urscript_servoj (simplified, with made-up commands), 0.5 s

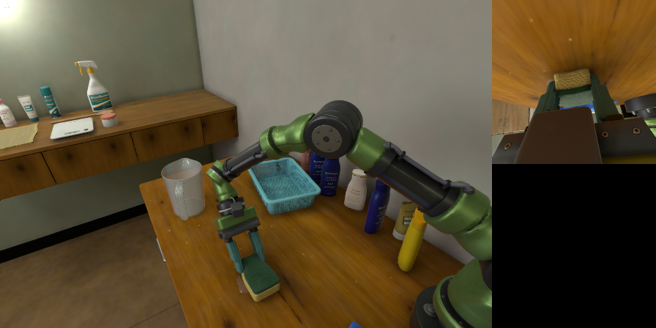R joints -12 56 -6 73 -12 105 -14, 400 125 25, -57 21 -79, -34 -94 0, 47. Camera 105 430 532, 60 -63 -49, -74 -67 -5
servoj([-0.2103, 0.9693, -0.1034, 1.2768, -0.2057, 1.8284, -0.2397])
rq_move(128)

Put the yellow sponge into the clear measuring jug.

servoj([-0.2044, 1.0920, -0.0924, 1.0250, -0.2881, 1.9931, -0.2657])
rq_move(130)
